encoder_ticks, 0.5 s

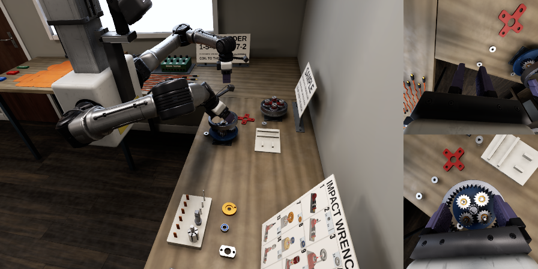R joints 111 3 -115 106 -113 45 73, 472 137 125, 41 40 -82, 71 -71 1, 85. L joints 122 70 -118 113 101 -89 50, 447 391 180, 0 0 -100, 18 -98 0, 26. Torso joints 425. Base. Camera 623 -770 727, -22 76 -61, 97 22 -8
3314,2085,744,3259,767,2565,2878,85,3439,2845,711,3329,3199,1038,2618,26,425,0,0,2048

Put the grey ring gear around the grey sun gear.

3283,2078,721,3255,715,2554,2903,94,3439,2844,710,3328,3198,1039,2618,26,426,0,0,2048
